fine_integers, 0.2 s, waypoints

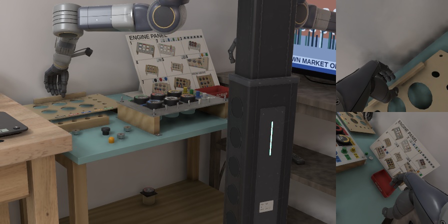R 452 -268 173, 0 0 -100, 79 62 0, 62, tips 15 8 124, 24 85 125, 6 85 125, -10 40 66, -21 39 60. L 621 443 56, 0 0 -100, -98 -18 0, 24, tips 15 -29 123, 21 -67 125, 4 -69 124, -12 -69 121, -28 -71 109. Base. Camera -1219 730 500, 89 -36 -27, -37 -93 1
45158,-26800,17320,13712,28233,-12,6232,1478,799,12442,2417,8549,12510,641,8513,12538,-1004,4039,6591,-2120,3914,5975,62146,44255,5594,-24172,20065,-4,2366,1514,-2906,12339,2062,-6678,12536,401,-6867,12448,-1231,-6873,12140,-2790,-7053,10949,0,0,0

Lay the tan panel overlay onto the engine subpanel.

45149,-26810,17320,13713,28237,-1,6236,1484,807,12444,2411,8613,12513,638,8530,12541,-1027,4101,6539,-2084,3920,5985,62144,44314,4819,-24164,20049,-16,2736,1518,-2545,12481,2062,-6820,12595,400,-6871,12542,-1233,-6865,12143,-2781,-7036,10948,-19,-7,1
